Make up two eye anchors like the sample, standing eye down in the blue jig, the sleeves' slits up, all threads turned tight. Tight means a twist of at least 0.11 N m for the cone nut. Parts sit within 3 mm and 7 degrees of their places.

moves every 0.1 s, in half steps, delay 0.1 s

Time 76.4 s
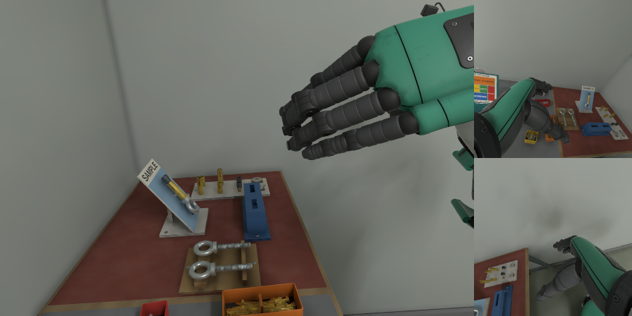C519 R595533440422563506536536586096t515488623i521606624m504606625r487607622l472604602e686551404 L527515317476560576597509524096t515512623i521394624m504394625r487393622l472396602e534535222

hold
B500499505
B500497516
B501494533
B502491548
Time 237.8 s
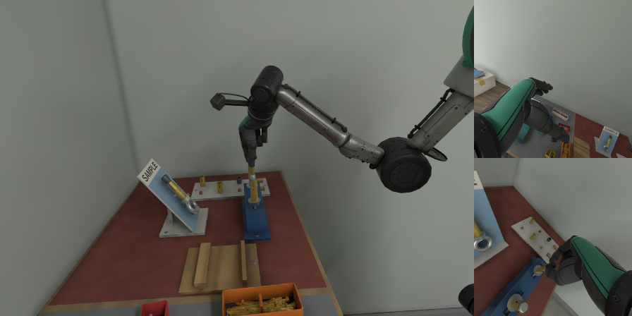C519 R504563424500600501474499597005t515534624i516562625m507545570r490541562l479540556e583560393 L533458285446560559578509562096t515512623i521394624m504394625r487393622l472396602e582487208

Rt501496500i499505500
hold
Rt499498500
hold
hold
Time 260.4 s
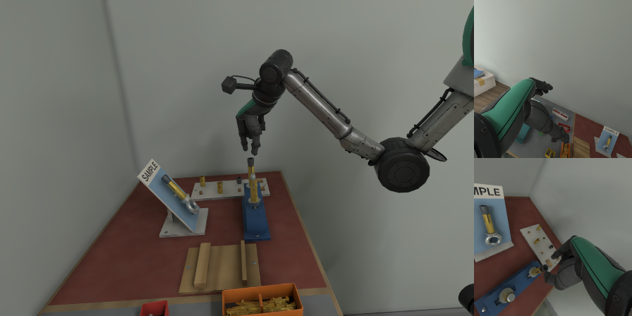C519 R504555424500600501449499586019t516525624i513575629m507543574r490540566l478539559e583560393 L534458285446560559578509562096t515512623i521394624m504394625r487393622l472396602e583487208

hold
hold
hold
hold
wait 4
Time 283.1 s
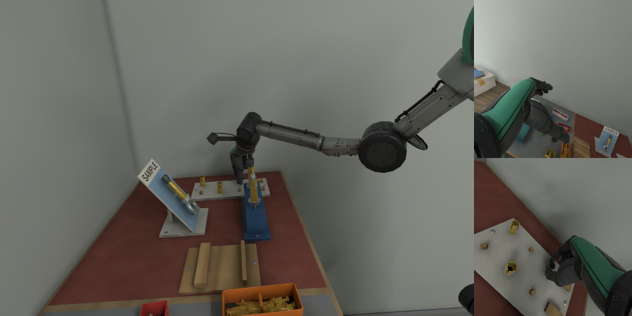C519 R494593466500600501474499597006t515532625i515561626m506544574r490540566l479539560e578553405 L533458285446560559578509562096t515512623i521394624m504394625r487393622l472396602e582487208

Rt501505498i501493497m500500498r500500499l500500499
Rt501510497i502490496m500500497r500500497l500500497
Rt501512497i501490497
Rm500500497r500500497l501500497
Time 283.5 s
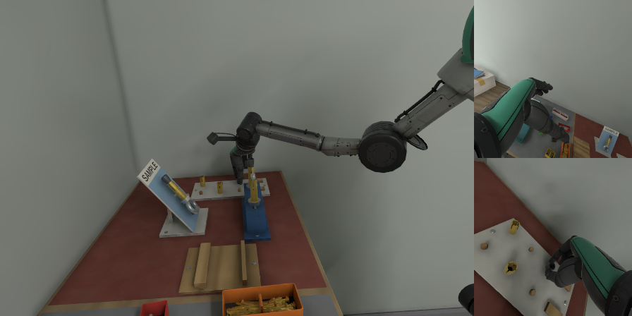C519 R494593466500600501474499597005t515532624i516559625m506544572r490540563l479539557e578553405 L533458285446560559578509562096t515512623i521394624m504394625r487393622l472396602e582487208

Rm500500497r500500497
Ri502490497m500500497r500500497l501501498
Rm500500497r500500497l500500498
hold
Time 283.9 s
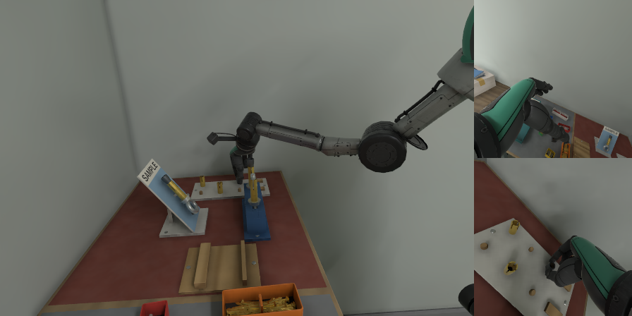C519 R494593466500600501474499597005t515532624i516560625m506544569r490540560l479540554e578553405 L533458285446560559578509562096t515512623i521394624m504394625r487393622l472396602e582487208

R500492500m500500497r500501497l500500498
R500478500
R501454498501500502500m500500497l500501498
R504430491503500505500
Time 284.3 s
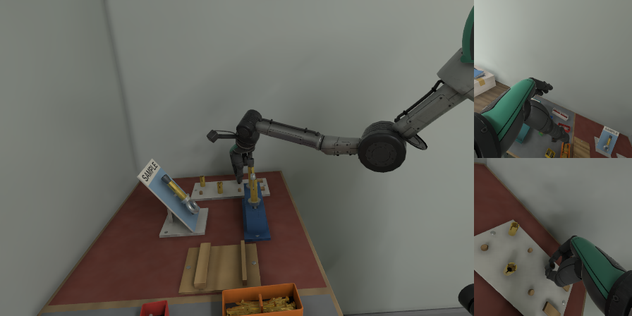C519 R494589466499600501474499597005t515532624i516560625m506544565r491541557l479540552e578553405 L533458285446560559578509562096t515512623i521394624m504394625r487393622l472396602e582487208

R507408478507500513500t502510497m500501497r499501499l500501499
R511396462513500519500
R514392451517500525500
R516392442518500528500r500502499l500501499
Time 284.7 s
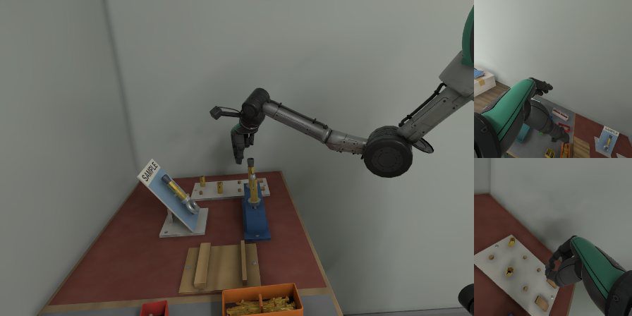C519 R496569460487599509475487596005t516532624i516560625m506545563r490542557l478541551e582557402 L533458285446560559578509562096t515512623i521394624m504394625r487393622l472396602e582487208

R517404431515500527500e529524478
R518424419512500522500
R518450404504500514500
R521476391497500505500
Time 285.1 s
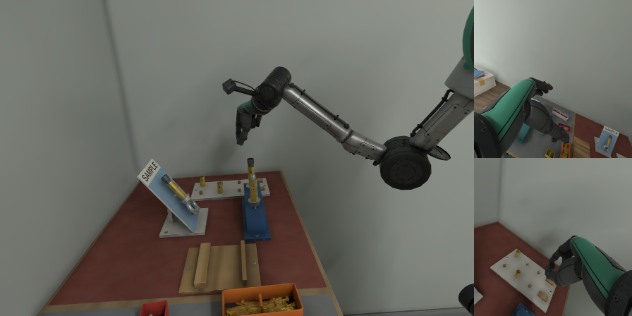C519 R499553444471594517478476595005t516532624i516560625m506545563r490543556l478542550e587562396 L533458285446560559578509562096t515512623i521394624m504394625r487393622l472396602e582487208

R520494385493498496500e510512475
R517504390489498490500e503504489
R514510403487500483500e488498487
R511514416485500475500e473492476
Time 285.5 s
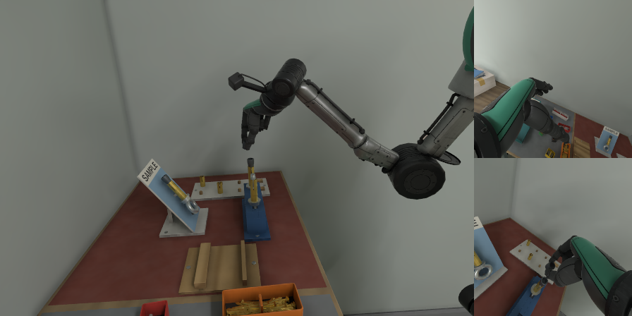C519 R503553423476596512477482596005t516532624i516560625m506545563r490543556l478542550e588564391 L533458285446560559578509562096t515512623i521394624m504394625r487393622l472396602e582487208

R507516426486500471500
R508518434486500471500
R506516445487500474500e470490448
R504510462491500480500e475494436
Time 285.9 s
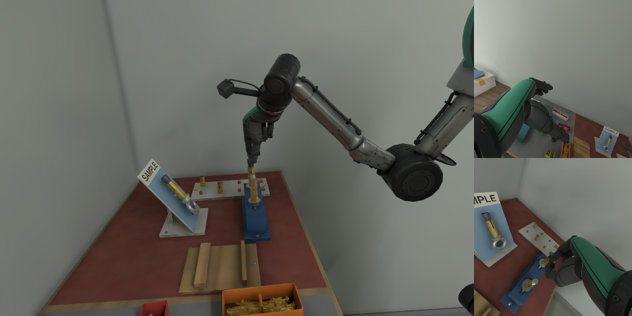C519 R506556409494600503475496597005t516532624i516560625m506545563r490543556l478542550e582562384 L533458285446560559578509562096t515512623i521394624m504394625r487393622l472396602e583487208

R502506477e484494448
R501504489498500494500e494498477
hold
hold
